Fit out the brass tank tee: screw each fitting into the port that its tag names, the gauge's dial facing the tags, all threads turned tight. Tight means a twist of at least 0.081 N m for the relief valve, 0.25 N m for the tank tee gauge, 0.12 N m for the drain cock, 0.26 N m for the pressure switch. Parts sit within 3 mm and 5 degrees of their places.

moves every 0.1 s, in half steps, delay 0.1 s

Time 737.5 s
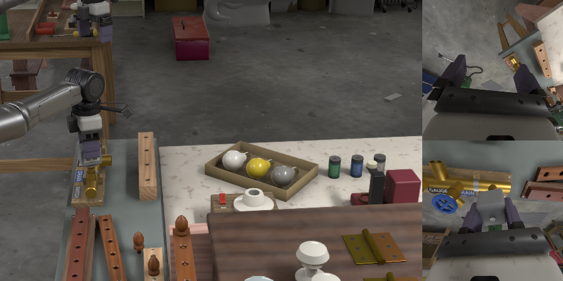C525 R421698646500600500516500401045e369655583 L410661767500600497574498433094e375631841

R498500501499616498500
R498500501499616498500
R499500503499616498500
R499500503500616500500
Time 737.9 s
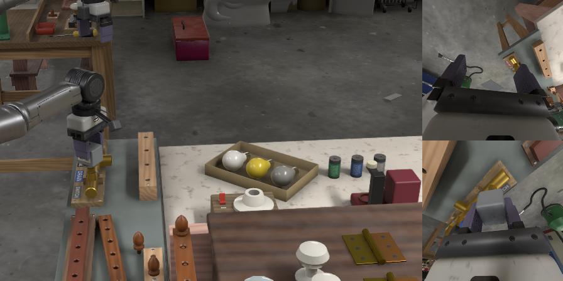C525 R421698646500600500435500424045e369656583 L410661767500600497574498433094e375631841

R499500503500612500500e500498500
R499500503500596500500
R499500503500574500531
R501500502500544500500
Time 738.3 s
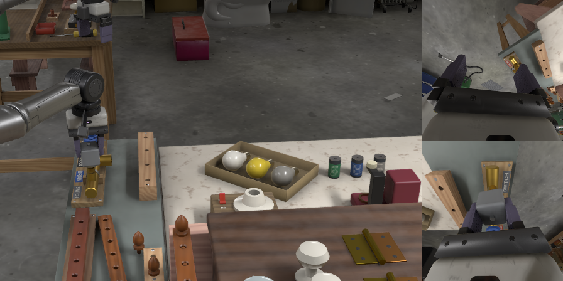C525 R421698646500600501402500480045e369656583 L410661767500600497574498433094e375631841

R501500502500518500500
hold
hold
hold
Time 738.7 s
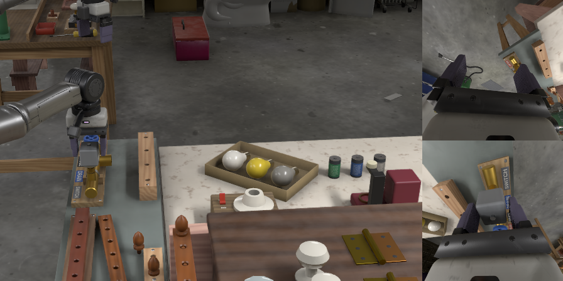C525 R421698646500600501400500494068e369656583 L410661767500600497574498433094e375631841

hold
hold
hold
R500500500498458501500
R500500500498414501500
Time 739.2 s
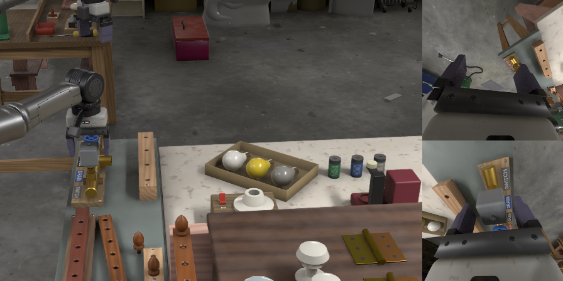C525 R421698646500600500400500490076e369656583 L410661767500600497574498433094e375631841

R500500500500392500500
R500500500502386499500e500494500
R500500500500384500500
R500500500500384500500
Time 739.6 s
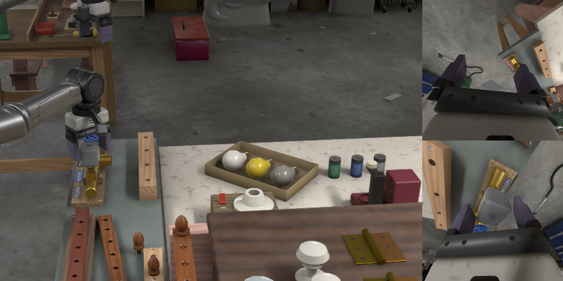C525 R421698646500600500431500428076e369656583 L410661767500600497574498433094e375631841

R500500500500384500500
R500500500500384500500
R500500500500386500500e499492498
R500500500500384500500
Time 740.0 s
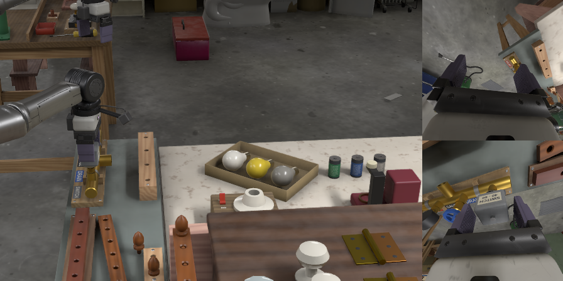C525 R421698646500600500521500402076e369655583 L410661767500600497574498433094e375631841

R500500500500384500500
R500500500500384500500
R500500500500384500500
R500500500500384500500
